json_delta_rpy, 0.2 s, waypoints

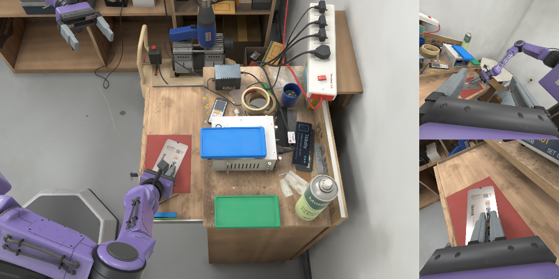R 465 -289 25, 69 32 -65, 42 -91 0, 11. L 522 40 318, -15 -99 -7, -94 12 32, 94. Camera 247 -689 1112, 31 32 -89, 70 -71 -1

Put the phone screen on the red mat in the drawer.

{"right": {"position": {"x": 0.0, "y": -0.1, "z": -1.4}, "grip": 0.28}, "left": {"position": {"x": 0.2, "y": 0.1, "z": -0.1}}}
